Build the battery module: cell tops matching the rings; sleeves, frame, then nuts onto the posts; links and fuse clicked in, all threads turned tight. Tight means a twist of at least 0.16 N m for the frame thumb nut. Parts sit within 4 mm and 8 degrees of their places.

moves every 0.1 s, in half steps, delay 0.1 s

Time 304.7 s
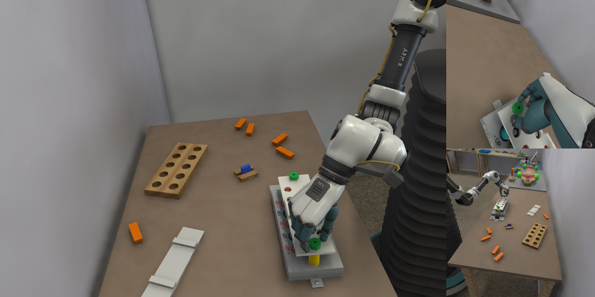C533 R532640375500600500423500436017t516524625i515570625m506544574r490540566l478539559e587621455

R503496501500396500500t500505500i500495500
R503496501499432498500t499505500i500495500
R501498502497470499500t499505500i500495500
R503500501499494498500t500506498i501493498
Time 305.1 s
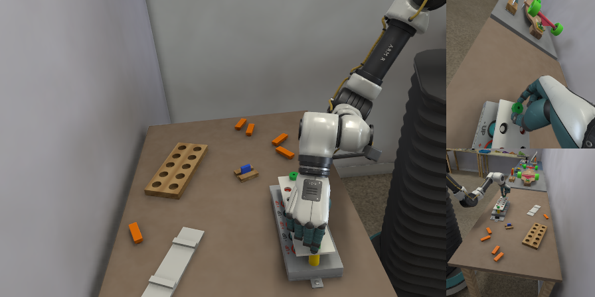C533 R532640375500600500471500404010t516530625i515565626m506544574r490540566l478539559e573616466

R503498501500504500500t501520492i503480492m500500498r500501498l501500498
R502498499500526500500t503533484i506467484m500500497r500500497
R502498499500550500500t504536483i507464482m500500497l501501497
R503498501500566500500m500500497r500500497
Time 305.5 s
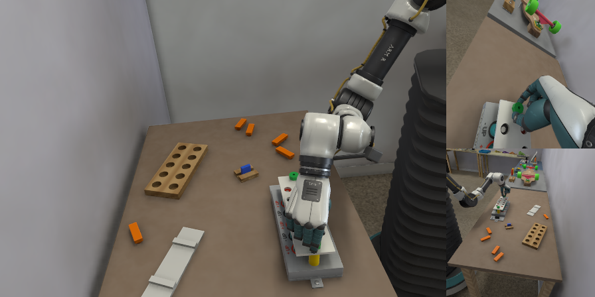C533 R532640375500600500462500407007t515531624i516563625m506544572r490540564l479539557e573616466

R503496501500570500500t505536483m500500497r500500497l501501498
R503496501500570500500m500500497l500500498
R503498501500568500500m500500497r500500497l500500498
R503498501500568500500
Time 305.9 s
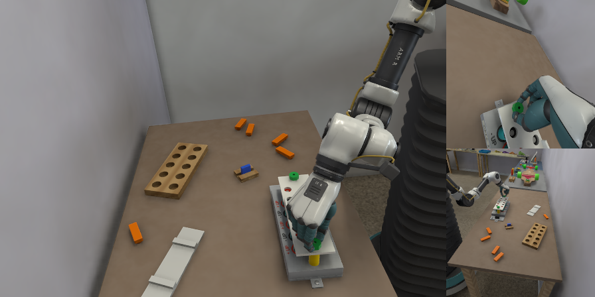C533 R532640375500600499425500434007t515532624i516563625m506544568r490540561l479540555e584620459

R503496501503568501500m500500497r500501497l500501498
R503496501503570501500
R503496501502570499500
R503496501500568500500m500501497r500501498l500501498
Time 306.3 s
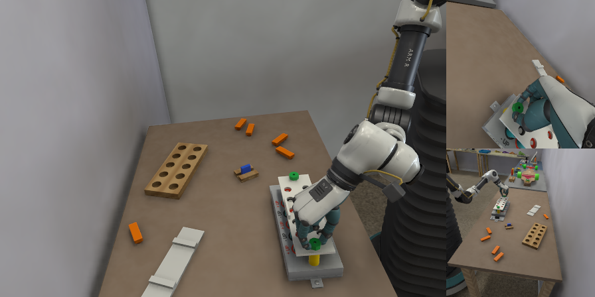C533 R532640375500600500403500476007t515532624i516563625m506544565r490541558l478541552e592620449

R503496501500562500500
R503496501501542502500
hold
Rt506536482r500502499
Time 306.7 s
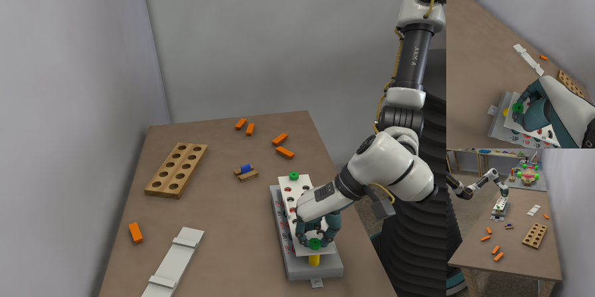C533 R532640375500600500401500511007t515532624i516563625m506545563r490542556l478542551e595616440

R503496501500500500500
hold
R503496501500512500500
R503496501500534500500
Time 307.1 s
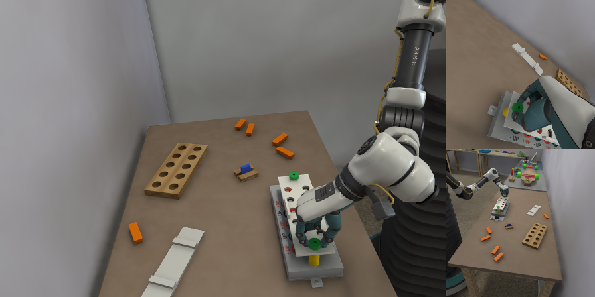C533 R532640375500600500401500512007t516532624i516563625m506545563r490543556l478542551e595616439

R503496501500552500500
R503496501500560500500
R503496501500560500500
R503496501500560500500
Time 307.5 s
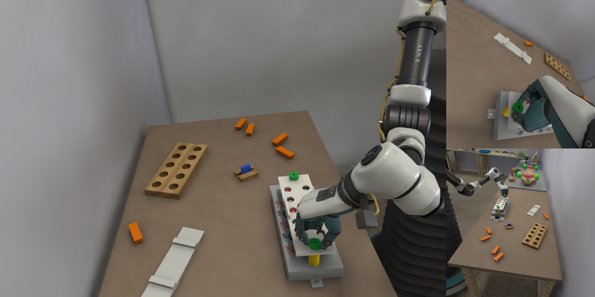C533 R532640375500600500410500545007t517532624i516563625m506545563r490543555l478542551e595612433

R503496501500548500500
R503496501500526500500
hold
hold
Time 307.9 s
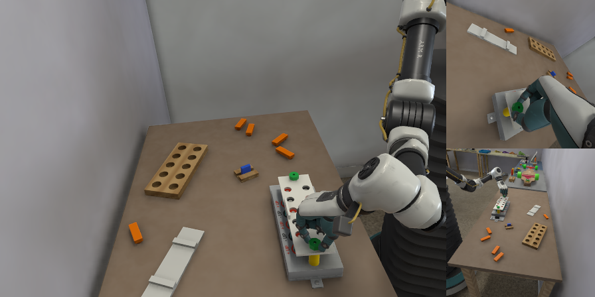C533 R532640375500600500426500567007t517532624i516563625m506545563r490543555l478542551e593605426

Rt503527489i505472488
Rt501510497i502490497
Rt500499500i500501500
Rt499497500i500503500
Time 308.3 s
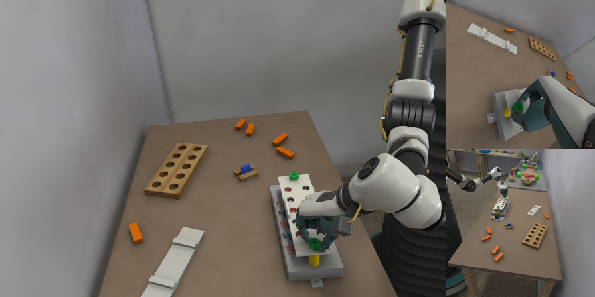C533 R532640375500600500425500567008t517531624i515564625m506545563r490543555l478542551e593605426

Rt500495500i500505500
R501496502t499493500i500506500m500499505r500498504l500498504
Rt499494500m500499506l500499503
Rt499497500i500501500m500500506r500498507l501498506
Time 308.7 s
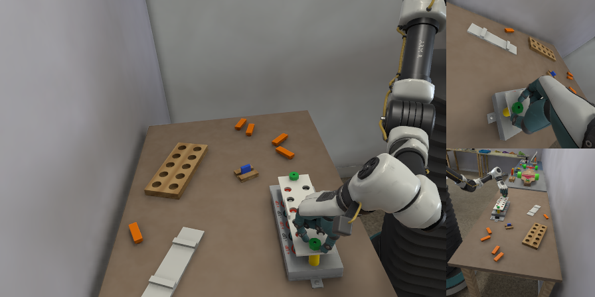C533 R532640375500600500425500566017t516525624i515570625m506544565r490542557l478541552e593605426

Rm500500506
Rm500500505r500500502l500500503
R503494501500494500500m500500502r500500502l500500502
R503496501500458500500m500500502r500500502l500500502
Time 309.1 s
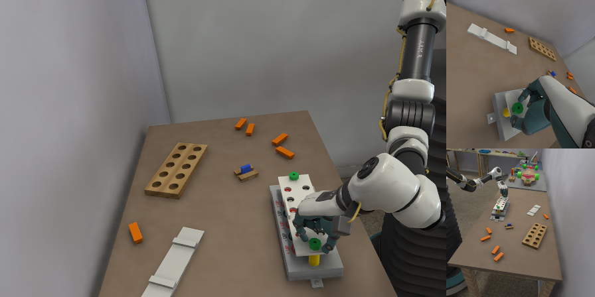C533 R532640375500600500425500566019t516523624i515570625m506544572r490541563l478540557e592605426

R503496501500416500500l501499502
R503498503500392500500t499500500r500500502
R503494503498386501500m500500501
R503496503498386501500r500499501
